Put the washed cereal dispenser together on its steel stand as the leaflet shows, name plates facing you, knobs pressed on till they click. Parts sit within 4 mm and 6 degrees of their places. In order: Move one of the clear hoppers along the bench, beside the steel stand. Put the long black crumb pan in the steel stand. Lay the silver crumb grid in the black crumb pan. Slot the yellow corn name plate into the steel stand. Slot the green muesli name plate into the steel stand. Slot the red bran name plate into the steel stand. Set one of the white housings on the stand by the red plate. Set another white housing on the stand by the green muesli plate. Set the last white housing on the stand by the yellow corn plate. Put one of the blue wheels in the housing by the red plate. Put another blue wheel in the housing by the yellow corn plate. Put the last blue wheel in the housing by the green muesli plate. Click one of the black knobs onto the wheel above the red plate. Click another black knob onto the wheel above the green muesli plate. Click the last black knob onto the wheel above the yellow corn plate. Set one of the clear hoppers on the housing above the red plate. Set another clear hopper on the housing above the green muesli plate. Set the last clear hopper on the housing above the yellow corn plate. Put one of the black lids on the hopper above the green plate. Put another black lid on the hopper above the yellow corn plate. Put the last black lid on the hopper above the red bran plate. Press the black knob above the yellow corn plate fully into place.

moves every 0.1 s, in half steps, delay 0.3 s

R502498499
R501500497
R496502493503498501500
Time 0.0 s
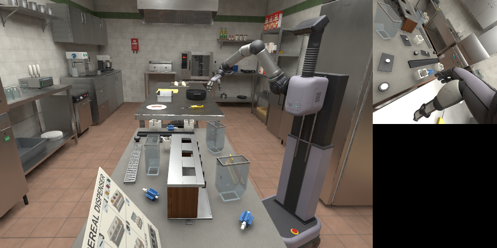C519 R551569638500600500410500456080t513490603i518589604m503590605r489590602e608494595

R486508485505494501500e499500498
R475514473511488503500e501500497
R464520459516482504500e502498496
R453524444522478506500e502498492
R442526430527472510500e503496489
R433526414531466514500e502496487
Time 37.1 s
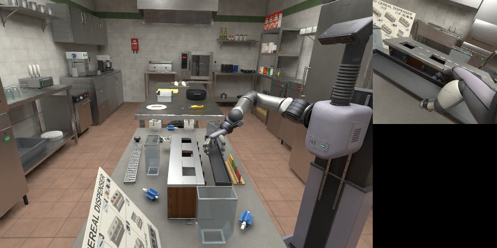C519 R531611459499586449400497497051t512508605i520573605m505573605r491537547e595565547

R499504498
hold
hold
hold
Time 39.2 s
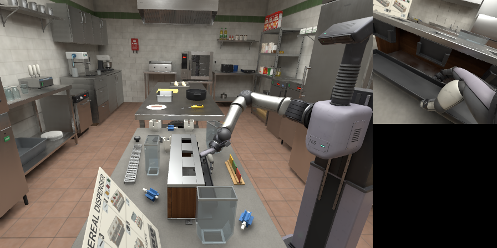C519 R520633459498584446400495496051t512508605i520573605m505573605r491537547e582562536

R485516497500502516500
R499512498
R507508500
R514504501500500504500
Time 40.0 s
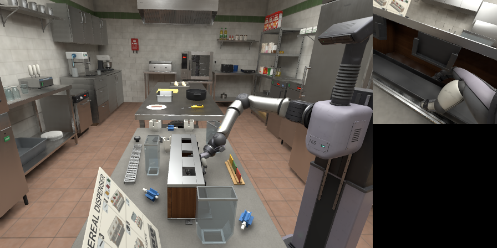C519 R511636456491584446401487497051t511509604i520572605m505573605r491537547e578566533

R497500499
R496500498500498496500t505541487
R496500498
R497498499
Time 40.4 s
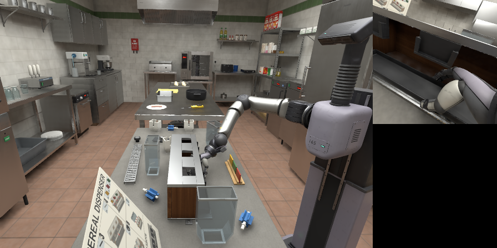C519 R513637456492584446401489497051t511509604i520573605m505573605r491537547e579568534

hold
hold
hold
hold
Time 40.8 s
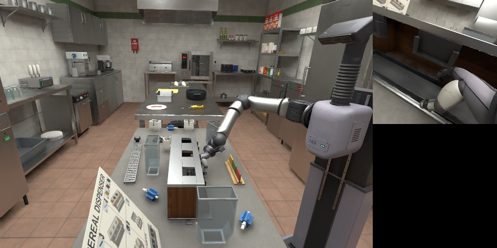C519 R512637456494584446400491497051t512509604i520573605m505573605r491537547e578567533

Rt503532493i499483498m500483497
Rt501511499i500494500m500494500
Rt500499500i500501500m500501500
Rt500498500i500502500m500502500
Rt500498500i500504500m500503500
Rt500497500i500504500m500504500
Rt501488499i500508500m500511500r500499503
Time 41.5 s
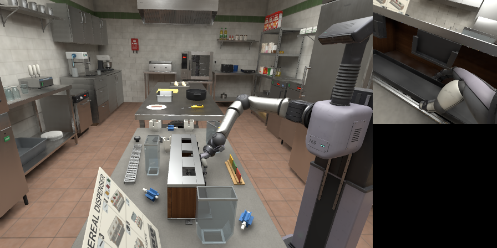C519 R512637456494584446400491496055t512506604i520574605m505574605r491537547e578567533

Rt501491500i500507500m500507500r500497505
Rt500496500i500502500m500502500r500498506
Ri500498500m500498500r500499505
Rt500502500m500498500
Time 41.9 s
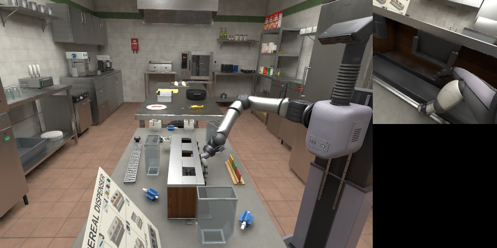C519 R512637456494584446400491496071t512498604i520581606m505582606r491536549e578567533

Rr500500502
Rt500501500
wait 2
R499480498502502492500
R498464497503502485500
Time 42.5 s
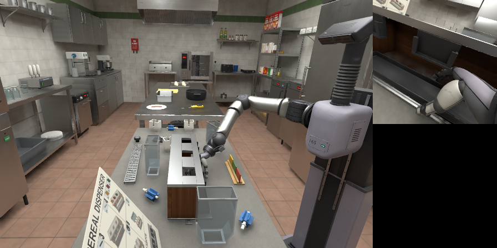C519 R512637456494584446400491496071t513497604i520580605m505581605r491534555e578567533

R499460498502502483500
R510470501502502487500
R542482512
R578488522
R597492522
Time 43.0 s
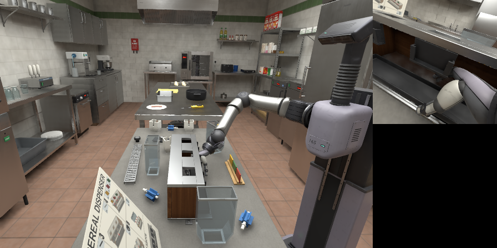C519 R512633456499584446400497497070t513498604i520580605m505581605r491534555e577563532

R592490515
R576478506
R558456500
R539420500
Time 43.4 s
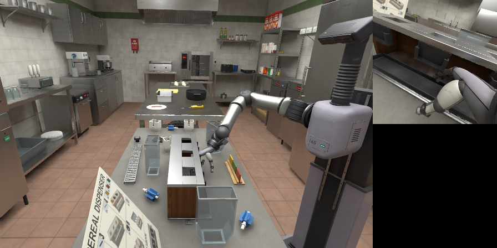C519 R520631459501585447400500498070t513498604i520580605m505581605r491534555e583563538

R524386502
R511368514497496499500
R498362529495494499500
R479372547492492498500
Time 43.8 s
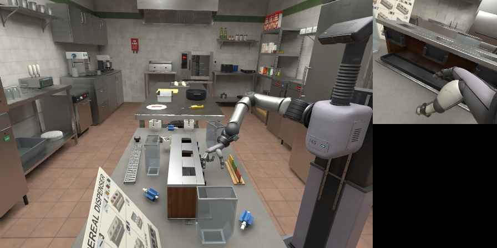C519 R531625460500585447400499498070t513498604i520580605m505581605r491534555e592566545

R463382564490490499500
R444404582490490499500
R432426598490490499500
R422450608490492499500
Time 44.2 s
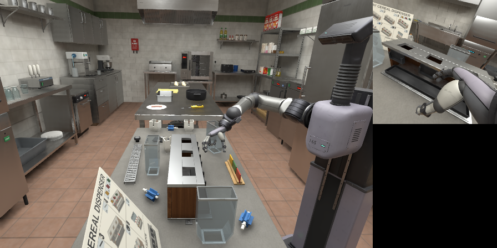C519 R531607463501584446400500497070t513498604i520580605m505581605r491534555e599568549

R422470611491492501500
R429484600491494501500
R443492580494494501500
R463496552
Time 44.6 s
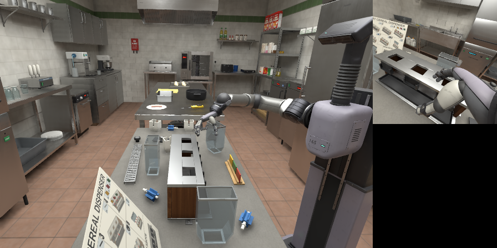C519 R521592478505580441400500492070t513498604i520580605m505581605r491534555e602570550

hold
hold
hold
hold
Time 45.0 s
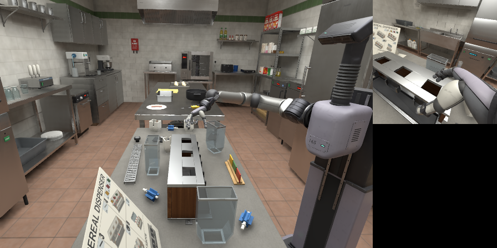C519 R511590492508578438401500488070t513498604i520580605m505581605r491534555e600568550

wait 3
R501500497
hold
hold
R501500497
hold
hold
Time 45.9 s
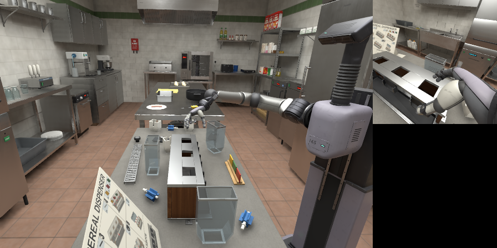C519 R510590493507578438401500488070t513498604i520580605m505581605r491534555e600568550

B502498500
B510493500
B520484501
B531476501
B539469501
B546464501
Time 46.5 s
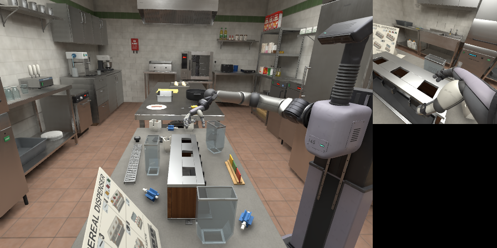C519 R509589494507578438401499488070t513498604i520580605m505581605r491534555e598568550

B551461502
B553460502
B552460502
B549462501
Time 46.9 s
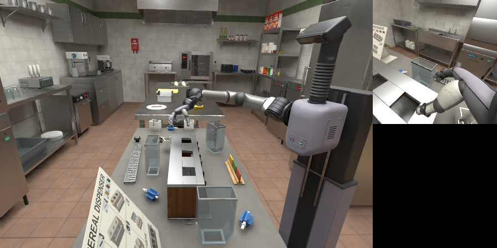C519 R487590499508578438401500488070t513498604i520580605m505581605r491534555e579568555

B544466501
B537472501
B527479501
B516487501
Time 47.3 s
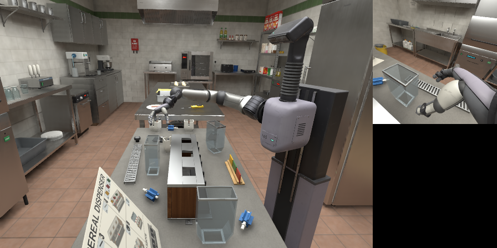C519 R464590504508578438401500487070t513498604i520580605m505581605r491534555e553568561

hold
hold
hold
hold
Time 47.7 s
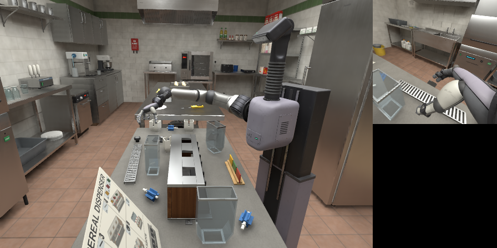C519 R448590507508578438401500487070t513498604i520580605m505581605r491534555e538568565

hold
hold
hold
hold
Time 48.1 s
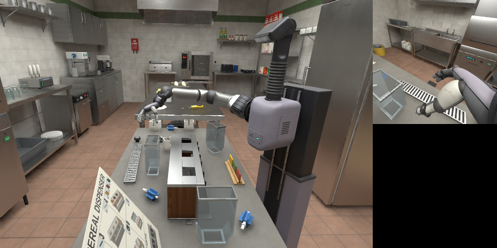C519 R449590507508578438401500487070t513498604i520580605m505581605r491534555e538568565

Ri499501500m500498500
Rt500498500i497503500m499482496
Rt500495500i495506499m499466483
Rt500493499i494507498m500462465
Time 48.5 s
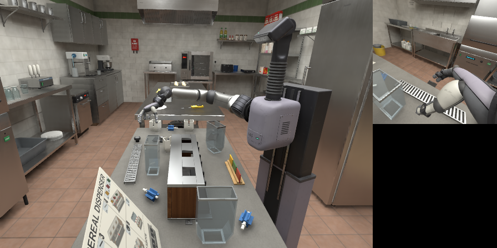C519 R449590507508578438401500487070t513498604i520580605m505581605r491534555e538568565

Rt500494499m500476465
Rm501490479
Ri499501500
Rm500499495
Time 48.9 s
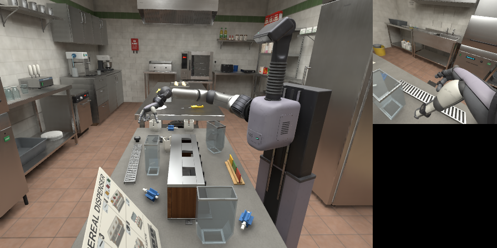C519 R449590507508578438401500487060t512492604i514587604m504541579r491534555e538568565

Rm500500496
Rt500501501i500498501
R495512496t500505501i500495501
R484530493
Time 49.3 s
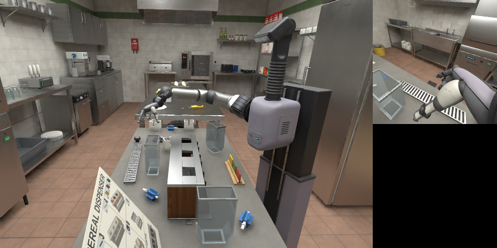C519 R449590507508578438401500487061t512489603i513590604m505536565r491534555e538568565

R470556485t500505501i500495501
R458578480i500495501
R449596477
R442608476500502500500t500501500i500498500
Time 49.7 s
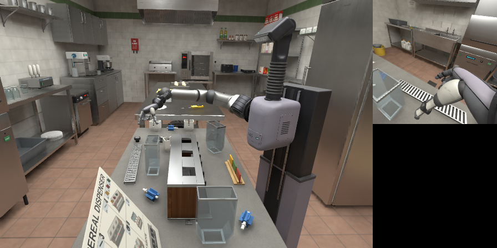C519 R448591507508578438401500487055t512492604i513585605m505537562r491534555e537567565

R439614476
R437618477t500502500
R446608479t500502500
R459596482t500499500i500499500
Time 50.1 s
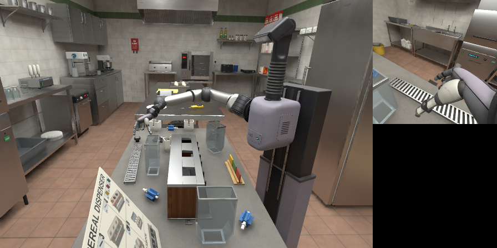C519 R440607503509578438401500486050t512496605i513580606m505537562r491534555e530563560

R476578486t500505501i500492501m500500499r500500499
R489566493t500499500i500499500m501500500r501500500
R498548497t500506501i500495501m500500499r500500499
R499530498t500511500i500490500m500500497r500500498
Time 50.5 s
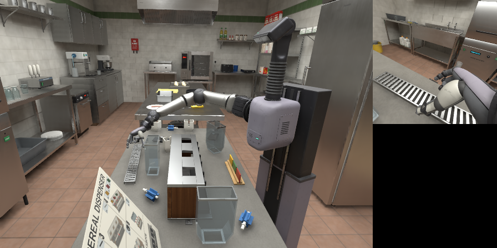C519 R431624500508578438401500487048t512497605i513579606m505537562r491534555e519564551

R502514499t500514500i500487500
Rt500495499i500508499m500499500r500499500
Rm500500503r500500502
Rt500490499
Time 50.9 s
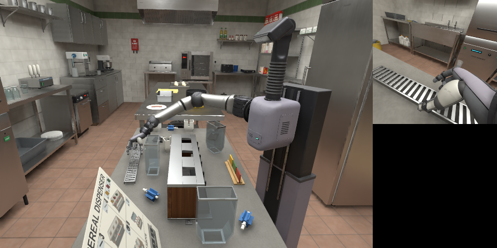C519 R430632500508578438401500487038t512504606i513572606m505537561r492534554e516568547

hold
hold
hold
hold
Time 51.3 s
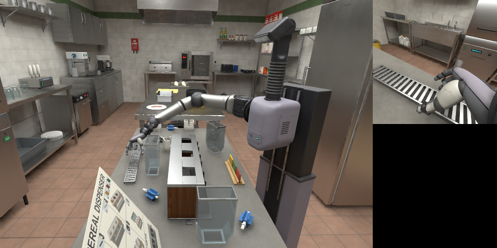C519 R430632500508578438401500487046t512499605i513579606m505536562r492534555e516569547

hold
R502496499
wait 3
R502514499500502500500
R501528497
R501538497
R502538499
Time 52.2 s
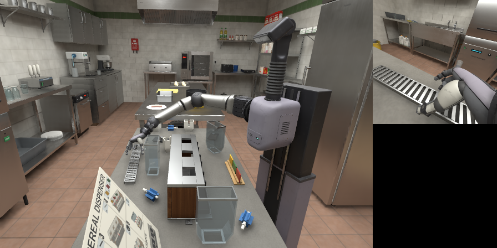C519 R430632500508578438401500487047t513499605i513580605m505537562r492534555e516568547

R502530499
R502520499
R502512499
R502504499
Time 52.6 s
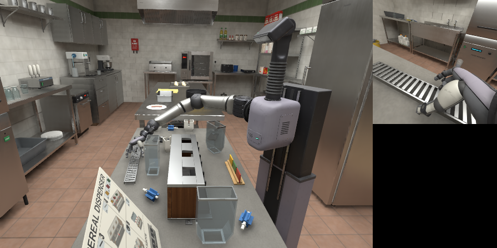C519 R430637500508578438401500488047t513499605i513580605m505537562r492534555e515571546

hold
hold
Rt500504500i500495500
hold
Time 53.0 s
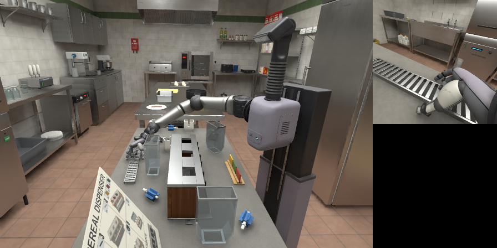C519 R430640500507578438401500488047t513499605i513580605m505537562r491534555e514573545

Rt500504500i500496500
Rt500503500i500496500
Rt500503500i500496500
Rt500503500i500496500
Rt500503500i500496500
Rt500503500i500496500
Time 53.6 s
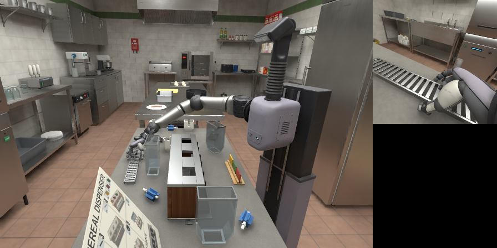C519 R430640500507578438401500488040t513503605i513574605m505537562r491534555e514573545

Rt500503500i499500500
Rt500503500i500501500
Rt500503500
Rt500504500
Rt500504500
Rt500505500i500494500
Rt502521496i502478497m500500498r500500498
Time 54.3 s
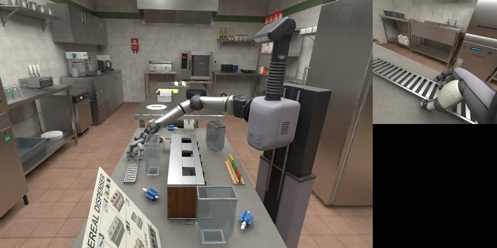C519 R430640500507578438401500488031t512510605i513571605m505537562r491534555e514573545

Rt503535489i504465490m500500497
Rt504539486i505462487r500500498
Rt504541484i504460485m500500497r500500498
Rr500500498
Rm500500497r500500498
Rt504537486i505462487r500500498
Rt503530491i504470492m500500497r500500498
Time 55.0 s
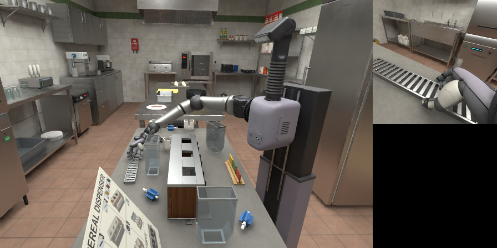C519 R430640500507578438401500488027t512513604i511568605m505537559r491534553e514573545

R501496497t502521496i502478496r500500498
R501476497t501524495i501476495m500500498r500501498
R502450499t501528493i501472493m500500498r500501498
R502414499498496501500t502525494i502476495r500501498
R502388499498494501500t504529492i503473493m500501499
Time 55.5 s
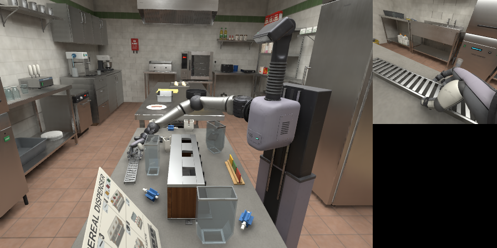C519 R430640500507578438401500488028t513512604i514569606m505537555r491534550e514573545

R502368499498490501500t504533490i504469491m500501499r500501499e520454523
R502358499500488500500t505536488i504465489
R502354499501488502500t505539486i504462487
R503352498501488502500t505541485i502460485
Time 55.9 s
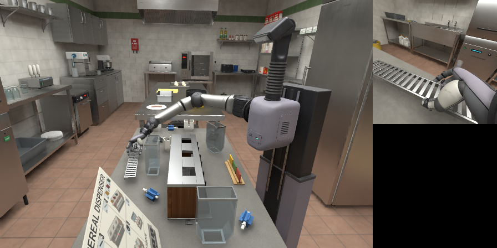C519 R430630500508578437401500487028t512512604i513568605m505537553r491535547e516567547

R508356486499488503500t508540485
R516362472498486501500t510540485
R530378448498486501500
R540396426500486500500
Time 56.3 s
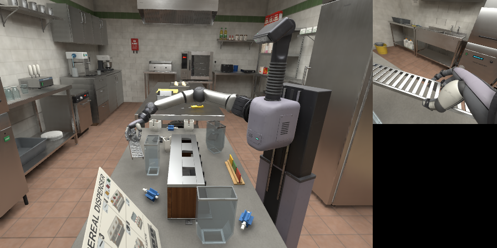C519 R430608500511578438402499481027t508513604i517568606m505538552r491536547e519560550

R552424402501488502500
R558450387501488502500e502478496
R564472376499488503500t508541484i503460485
R566486373498486501500
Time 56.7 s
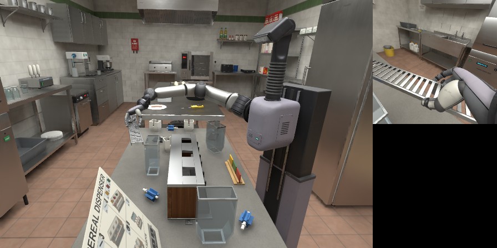C519 R432591495515577438403498475027t511513604i515568606m505538552r491536547e520554550

R566492373498486501500
R564496376498486501500
R555496393498490501500
R545498415498492501500t501540484i507461486
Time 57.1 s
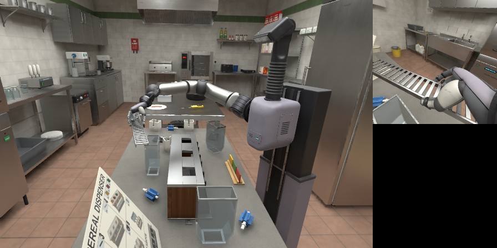C519 R442583475518578440405497468028t515513605i512568605m505538552r491536547e520550549

R530498448
hold
Rt500540485
hold
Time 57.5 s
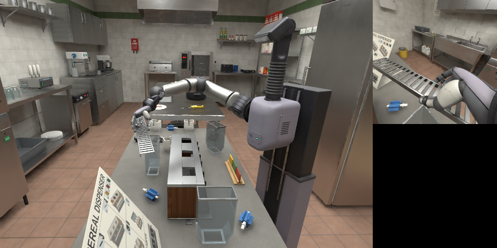C519 R451583459522578441408497462027t518513605i511568605m505538552r491536547e518545544

R503496498
Rt500540484
B498502499
B493507494
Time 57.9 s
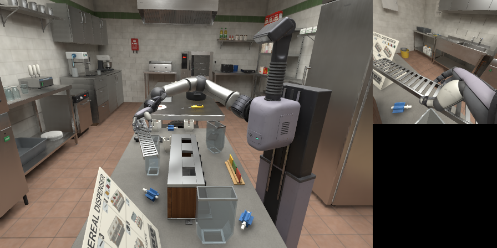C519 R453583455522577441408497461027t516513605i511568605m505538552r491536547e517544543

B487515488
B479524482
B472532476
B467538470
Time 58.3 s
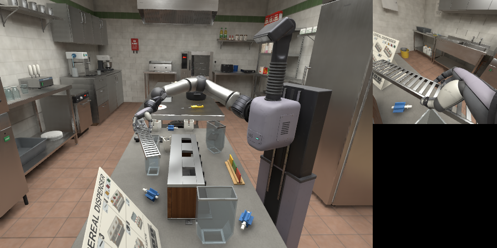C519 R454583455522577441408497461027t514513604i511568605m505538552r491536547e519544543

Rt502540485i507460485 B463544466
B459548463
B455552460
B454554458
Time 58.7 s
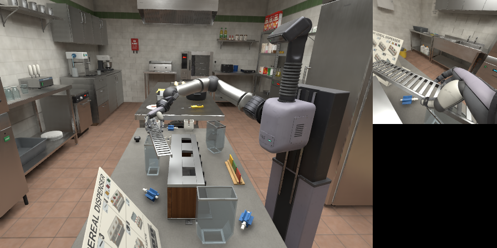C519 R468582457518577439406497467027t513513604i511568605m505538552r491536547e538544541

B454554458
B455553459
B457551461
B460547464
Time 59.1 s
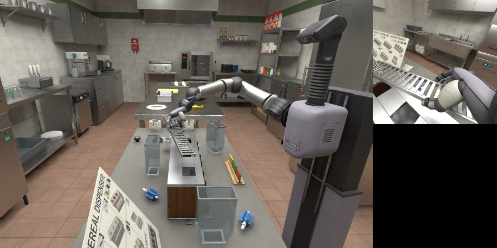C519 R488583460512577438403497477027t511513604i512568605m505538552r491536547e570544535

B464542468
B469536472
B475529477
R497500499 B482521483
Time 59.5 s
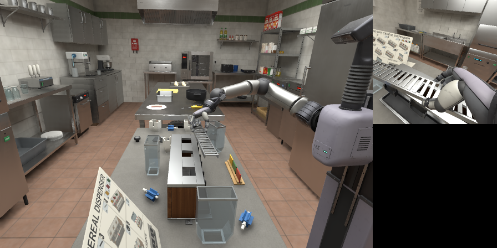C519 R515582460504577437401496489027t510513604i512568605m505538552r491536547e602544526

B489512490
hold
hold
hold
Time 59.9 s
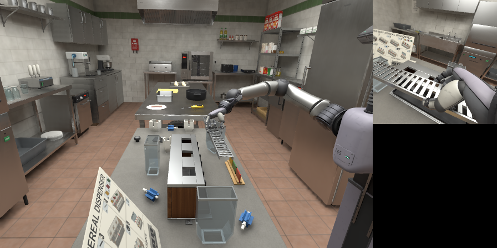C519 R530582458500578437400496496027t510513604i512568605m505538552r491536547e621544519

hold
hold
hold
Rt506540485
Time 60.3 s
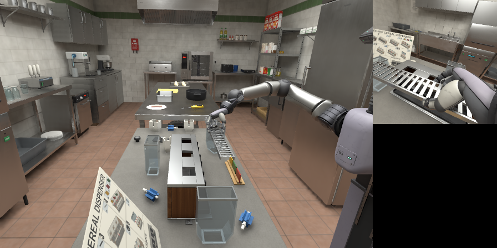C519 R530583459500577437400497497027t510513604i512568605m505538552r491536547e622544518

hold
hold
R503522498
R506550499
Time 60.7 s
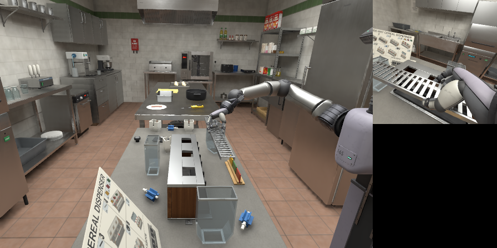C519 R531582458499577437400497497027t510513604i512568605m505538552r491536547e622544518

R510590501
R511616503
R510628501
R504626500t507540484
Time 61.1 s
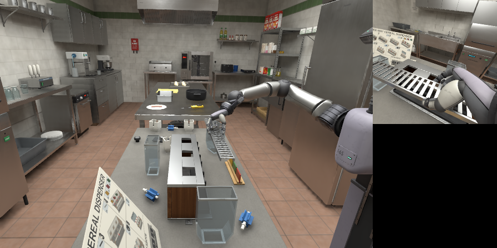C519 R531585458500577437400497497027t510513604i512568605m505538552r491536547e622545518

R497606499
R492582498
R492554498
R495530499
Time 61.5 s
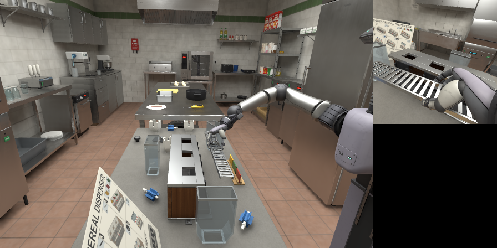C519 R532604459500577437400497497027t511513604i512568605m505538552r491536547e620551519

hold
hold
hold
hold
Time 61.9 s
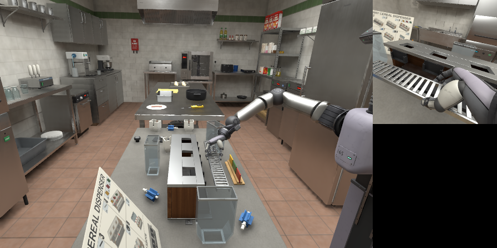C519 R530616459500577437400497497027t512513604i512568605m505538552r491536547e617556518

hold
R503516498498500504500
R503534498494500506500
R504554500494502506500
R500558500
R493554500
